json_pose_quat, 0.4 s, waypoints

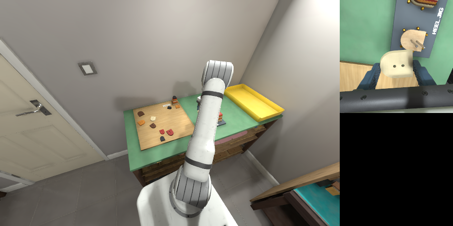R 496 -403 927, 0 0 -100, -99 -15 0, 64. Base. Head -25 45. Camera -3 116 1578, 64 -30 -71, -42 -91 0
{"arm": {"position": [0.496, -0.403, 0.927], "rotation": [0.000, -0.757, 0.653, 0.000], "gripper": 0.064}, "base": [0.000, 0.000, 0.000], "head": [-0.434, 0.785]}

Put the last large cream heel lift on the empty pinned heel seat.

{"arm": {"position": [0.451, -0.471, 0.929], "rotation": [-0.001, -0.678, 0.735, -0.001], "gripper": 0.056}, "head": [-0.435, 0.785]}
